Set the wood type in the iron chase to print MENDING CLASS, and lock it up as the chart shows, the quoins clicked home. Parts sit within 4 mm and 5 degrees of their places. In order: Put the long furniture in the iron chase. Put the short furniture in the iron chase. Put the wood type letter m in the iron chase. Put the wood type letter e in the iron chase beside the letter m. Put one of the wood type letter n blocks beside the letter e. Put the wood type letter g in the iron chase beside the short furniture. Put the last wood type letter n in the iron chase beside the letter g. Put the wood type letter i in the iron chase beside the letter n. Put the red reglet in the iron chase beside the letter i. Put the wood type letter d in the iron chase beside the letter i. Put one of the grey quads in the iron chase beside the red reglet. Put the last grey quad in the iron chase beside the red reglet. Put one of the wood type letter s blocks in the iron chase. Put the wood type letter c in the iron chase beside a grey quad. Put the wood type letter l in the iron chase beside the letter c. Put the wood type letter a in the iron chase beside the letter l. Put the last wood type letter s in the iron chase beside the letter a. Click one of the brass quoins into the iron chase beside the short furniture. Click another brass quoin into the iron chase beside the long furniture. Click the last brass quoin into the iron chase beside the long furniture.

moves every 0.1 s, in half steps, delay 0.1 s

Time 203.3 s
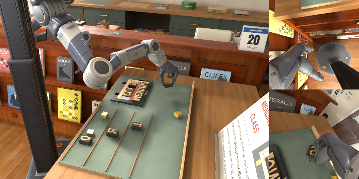C531 R545641508503600500588497548024t515520624i515572625m506545563r490542556l478541551e470595435 L432664561452582470417446484096t515512623i521394624m504394625r487393622l472396602e359603554

R448494507502420502500
R448496505500420500500
R448498505500418500500
R448500507502418502500
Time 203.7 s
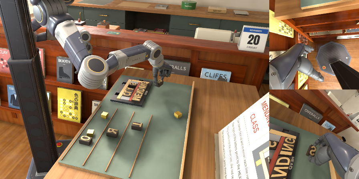C531 R533641509503600502544497590024t515520624i515572625m506545563r490543555l478541551e468591429 L432664561452583470417446484096t515512623i521394624m504394625r487393622l472396602e359603554

R448500509502420502500
R448500509500420502500
R448500507500418502500e534484523
R448500509500418502500e540480529
